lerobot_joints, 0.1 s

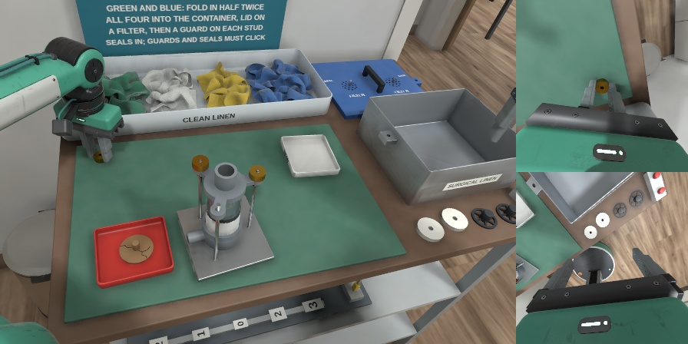R joints 107 44 -88 100 -75 101 -122, 571 -220 260, 0 0 -100, 0 -100 0, 110. L joints 78 68 -83 85 86 -85 10, 600 526 25, 1 -1 -100, 12 99 -1, 23. Torso joints 592. Base. Camera 77 190 591, 70 1 -72, 13 -98 12
{"right_j1.pos": 107.3, "right_j2.pos": 44.4, "right_j3.pos": -88.0, "right_j4.pos": 100.2, "right_j5.pos": -75.2, "right_j6.pos": 101.5, "right_j7.pos": -122.4, "right_grip.pos": 100, "left_j1.pos": 77.6, "left_j2.pos": 67.8, "left_j3.pos": -82.9, "left_j4.pos": 84.6, "left_j5.pos": 86.1, "left_j6.pos": -84.5, "left_j7.pos": 9.7, "left_grip.pos": 21, "t1.pos": 591.9, "forward.pos": 0.0, "left.pos": 0.0, "turn_left.pos": 0.0}

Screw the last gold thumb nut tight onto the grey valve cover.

{"right_j1.pos": 107.3, "right_j2.pos": 44.4, "right_j3.pos": -88.0, "right_j4.pos": 100.3, "right_j5.pos": -75.2, "right_j6.pos": 101.4, "right_j7.pos": -122.4, "right_grip.pos": 100, "left_j1.pos": 78.4, "left_j2.pos": 68.4, "left_j3.pos": -82.3, "left_j4.pos": 86.1, "left_j5.pos": 86.3, "left_j6.pos": -85.9, "left_j7.pos": 12.7, "left_grip.pos": 0, "t1.pos": 592.0, "forward.pos": 0.0, "left.pos": 0.2, "turn_left.pos": 0.0}
